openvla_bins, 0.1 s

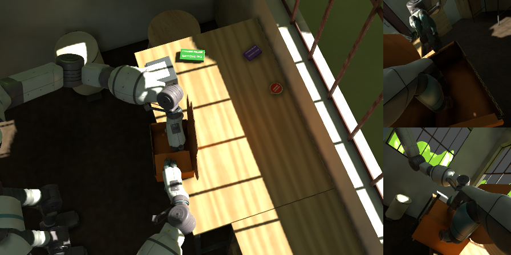R -82 172 1859, -5 -19 98, -13 -97 -20, 35, tips 21 22 153, 21 100 155, 9 54 93. L -65 74 1979, 4 39 92, -26 -89 39, 12, tips 22 -35 153, 23 -81 155, 9 -54 93. Base. Camera 2644, -3 -39 -92

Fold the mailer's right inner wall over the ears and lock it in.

129 128 131 116 130 130 60 128 128 128 128 127 128 128 128 128 128 128 128 128 128 128 38 128 128 128 128 128 128 128 128 128 128 128 128
